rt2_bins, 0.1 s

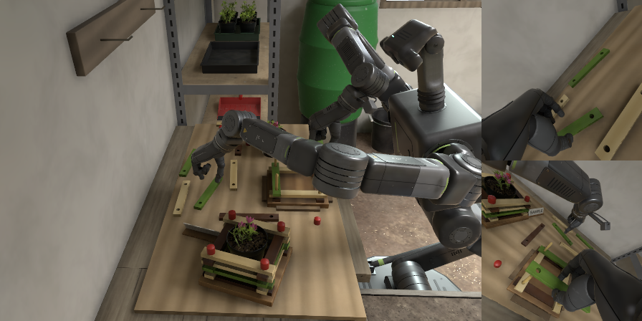R 382 50 156, 0 0 -100, 100 -2 0, 7, tips 16 32 124, 15 63 126, 7 45 62, -10 43 56, -22 42 51. L 697 47 64, 0 0 -100, -95 32 0, 20, tips 15 -22 124, 15 -71 126, 7 -44 74, -10 -40 66, -21 -39 60. Base. Camera 564 981 709, 4 -85 -53, -100 -3 -2

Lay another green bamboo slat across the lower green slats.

0 129 128 122 128 128 128 255 128 128 128 128 128 128 128 128 128 128 128 128 128 128 128 128 128 119 128 128 128 220 127 131 128 127 125 129 127 128 129 127 128 128 128 128 128 128 128 128
